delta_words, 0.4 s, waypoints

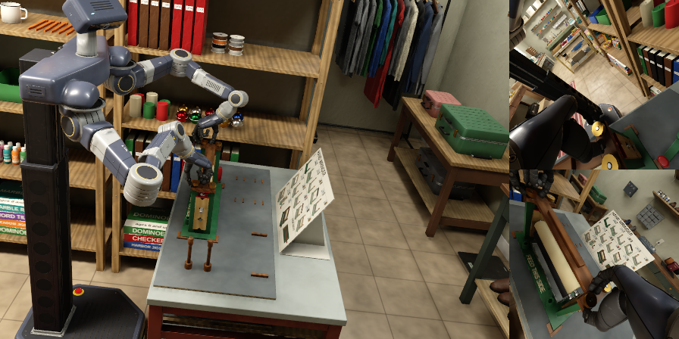R -83 880 1546, 0 100 0, 87 0 50, 34, tips 15 22 124, 24 71 126, 6 71 125, -10 40 66, -21 39 59. L -83 880 1892, 0 100 0, 100 0 1, 35, tips 16 -22 124, 24 -72 126, 6 -72 125, -10 -41 62, -22 -39 56. Base. Camera 1114, 7 46 89, 99 -14 0

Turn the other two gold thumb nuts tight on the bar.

R left 1 up 43 away 1 close 1t499499500i500500500m500500500r500500500l500500499 L left 1 up 44 away 3 tipaway 0 close 1t500500500i500500500m500501500r500500503l501501503 B500500500
